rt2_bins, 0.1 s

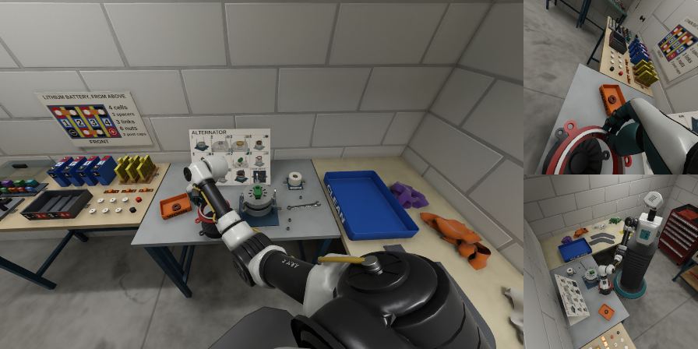R 606 -157 135, -5 -4 -100, 82 57 -7, 0, tips 15 41 123, 24 53 125, 6 52 125, -10 41 56, -22 41 51. Base. Head -37 41. Camera 61 -53 733, 60 -45 -66, -60 -80 0

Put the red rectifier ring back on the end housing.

0 126 116 142 128 129 125 255 128 128 128 128 128 128 128 128 128 128 128 128 128 128 128 128 128 128 128 128
